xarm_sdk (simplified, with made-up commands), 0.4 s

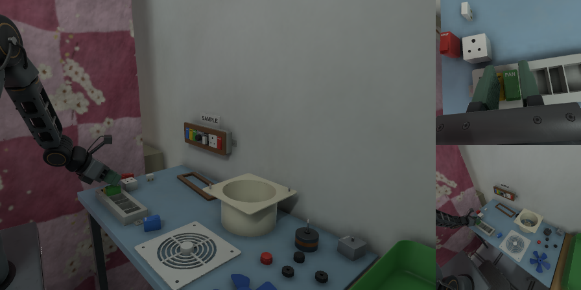R 403 324 882, 76 9 -65, 12 -99 0, 28. Base. Camera 207 -607 1242, 52 81 -27, 84 -55 -1
arm.set_servo_cartesian([402.5, 323.9, 882.3, 179.6, -49.6, 6.9])
arm.set_gripper_position(256)
base.move(0.0, 0.0, 0.0)

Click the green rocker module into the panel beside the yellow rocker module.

arm.set_servo_cartesian([402.1, 323.9, 883.4, 179.6, -49.5, 6.9])
arm.set_gripper_position(3)
